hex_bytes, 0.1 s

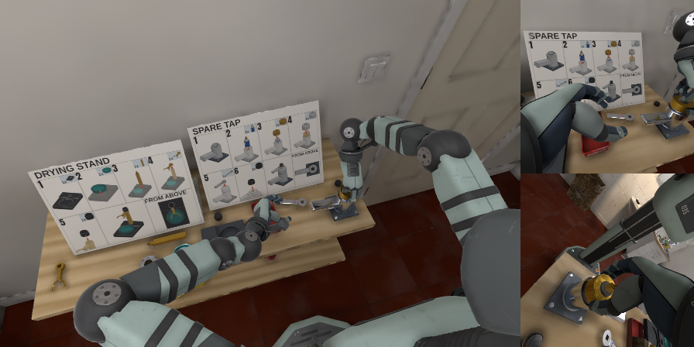R 260 799 471, -2 100 1, 7 1 -100, 43, tips 10 10 104, 21 64 105, 6 67 105, -8 36 47. L 45 745 381, 70 65 30, 39 0 -92, 49, tips 13 -8 104, 20 -70 105, 5 -70 105, -8 -34 55. Base. Camera 909, -2 83 56, 100 3 0

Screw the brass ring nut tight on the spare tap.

7F88057FF7FE7FDA85A5580080080080080080080080080080080080080080080080080080063C800800800800800800800800800800800800800800800
